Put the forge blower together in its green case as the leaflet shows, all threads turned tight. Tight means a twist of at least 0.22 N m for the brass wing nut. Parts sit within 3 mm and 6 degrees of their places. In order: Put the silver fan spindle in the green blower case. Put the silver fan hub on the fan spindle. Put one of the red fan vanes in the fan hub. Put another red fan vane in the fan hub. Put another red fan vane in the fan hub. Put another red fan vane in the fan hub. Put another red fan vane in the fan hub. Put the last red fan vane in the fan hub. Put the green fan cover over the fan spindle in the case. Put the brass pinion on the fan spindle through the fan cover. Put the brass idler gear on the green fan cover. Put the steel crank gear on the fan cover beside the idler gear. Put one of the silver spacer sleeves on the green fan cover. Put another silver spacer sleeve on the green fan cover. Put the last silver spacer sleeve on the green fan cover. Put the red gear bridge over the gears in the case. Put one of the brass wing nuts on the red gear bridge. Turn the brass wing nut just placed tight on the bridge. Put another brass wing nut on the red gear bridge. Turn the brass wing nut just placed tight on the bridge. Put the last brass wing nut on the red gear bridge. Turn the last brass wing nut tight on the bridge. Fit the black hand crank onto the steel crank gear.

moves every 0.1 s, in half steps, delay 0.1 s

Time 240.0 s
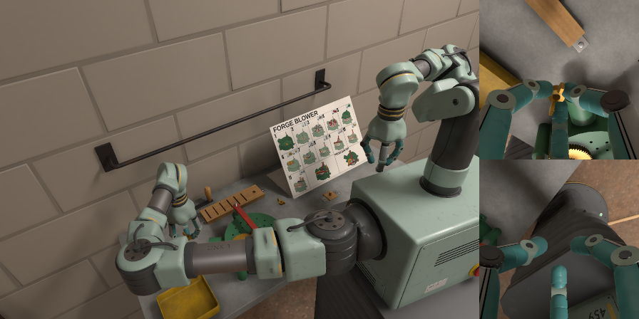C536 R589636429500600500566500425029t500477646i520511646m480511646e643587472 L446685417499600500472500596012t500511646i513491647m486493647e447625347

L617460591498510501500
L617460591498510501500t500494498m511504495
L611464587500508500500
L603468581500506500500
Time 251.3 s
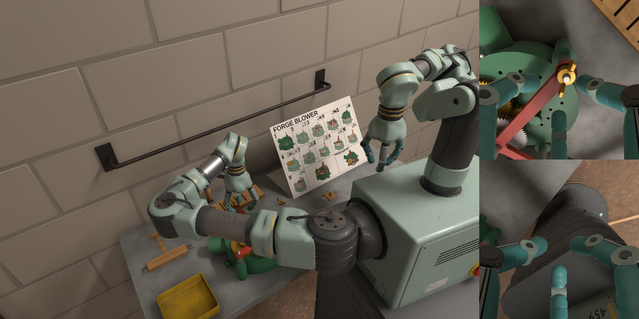C536 R589636429500600500566500425029t500477646i520511646m480511646e643587472 L486683443499600499481501598045t500529646i527484647m473484647e452627382

L486496517
L497496505
hold
hold
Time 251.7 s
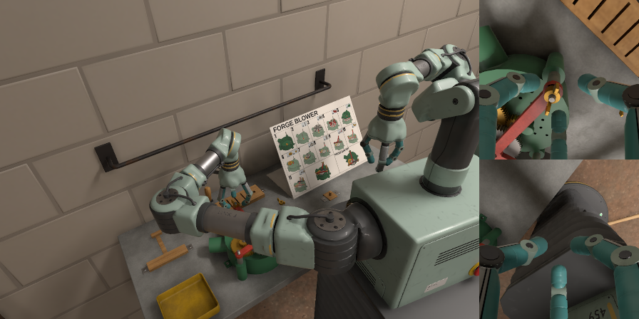C536 R589636429500600500566500425029t500477646i520511646m480511646e643587472 L482682447500600499481501598046t500531646i527484647m473484647e453627384

hold
L502496499502500499500t500492500i492505500m507505500
L504494499t500498500i496502499m503502499
L504494499502504499500t500491497i487508495m513507495
L504492499502508499500t500495500i495503500m505502500
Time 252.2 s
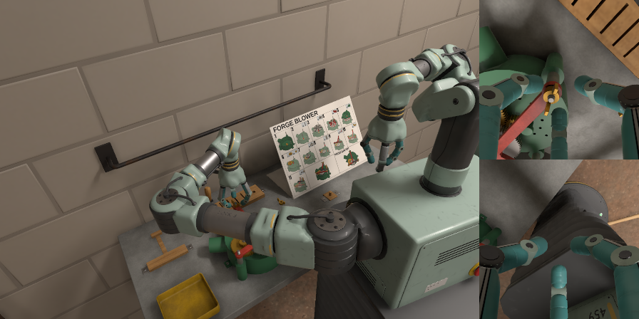C536 R589636429500600500566500425029t500477646i520511646m480511646e643587472 L482682448500600500481500598036t500526646i522487647m477487647e453627384

L504494499502514499500t500497501i498501501m502501501
L504494499500522500500t500499502i500500502m500500502
L504496499500530500500t500497499i496503498m504502498
L504496499500538500500t500489495i486508493m514508493
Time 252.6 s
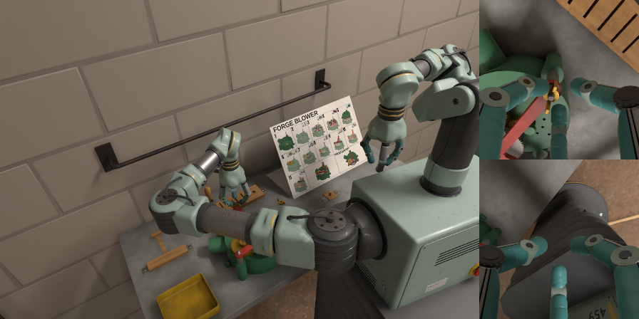C536 R589636428500600500566500425029t500477646i520511646m480511646e643587472 L482682448500600501487499599026t500522647i518490646m482489646e453626383

L506498498500548500500t500497499i497502499m503502499
L508498500500556500500t500495499i492505497m505504498
L510496499500566500500t500494498i489507494m507504497
L512496498500572500500t500504502i504498502m492495504
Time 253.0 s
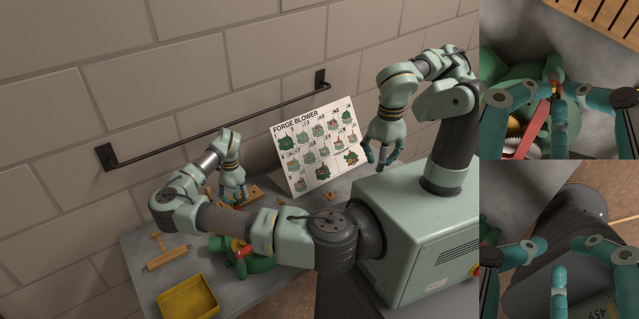C536 R589636428500600500566500425029t500477646i520511646m480511646e643587472 L482682447500600500510500599013t500516644i514492645m489495643e452625384

L512496498500580500500i506497502
L513496496500586500500i506497502m489492505
L511498494500590500500i504499501
L508498493500592500500i502501501m496496502
